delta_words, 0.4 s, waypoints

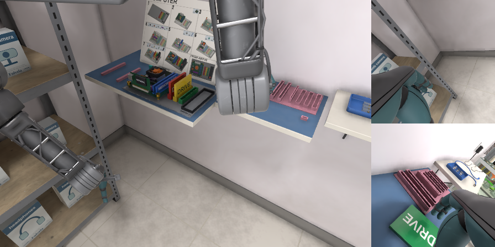R 255 439 722, 0 100 -2, 97 0 -24, 80, tips 15 -1 125, 23 95 125, 7 95 125, -10 40 66. L -307 732 498, 0 100 -1, 34 -1 -94, 96, tips 15 12 123, 21 -106 124, 4 -106 125, -13 -107 122. Camera 1364, 0 64 77, 100 0 0

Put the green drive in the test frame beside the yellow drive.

R right 10 down 5 cw 9t500500500i500500500m500500500r500500500 L right 0
